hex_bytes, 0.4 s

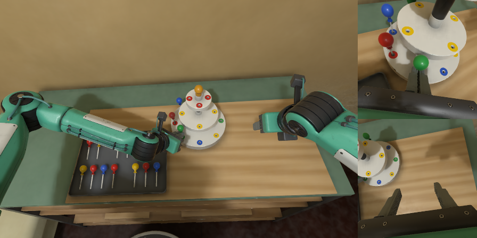R 232 521 309, -1 90 44, 100 0 2, 70. L -41 696 386, 47 68 57, 81 -7 -58, 2. Base. Camera 763, -6 83 55, 100 7 0

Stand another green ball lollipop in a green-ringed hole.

8008008008008008005C97D97FF820800800800FFF800800800
